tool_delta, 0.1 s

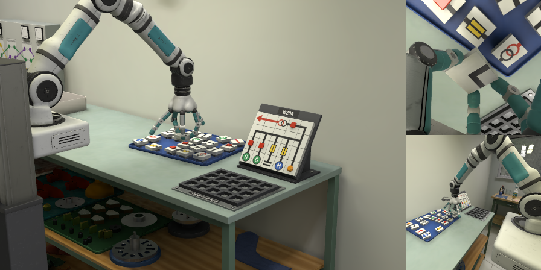R -78 606 2172, 0 100 0, 58 0 -82, 49, tips 0 -33 147, 113 -37 128, 19 27 146, -19 27 147, -113 -37 128. Base. Camera 1574, 0 27 96, 100 1 0

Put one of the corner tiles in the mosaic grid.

R490546500500500535485t500507497i504499496m497495499r503495498l496499496 B500500500
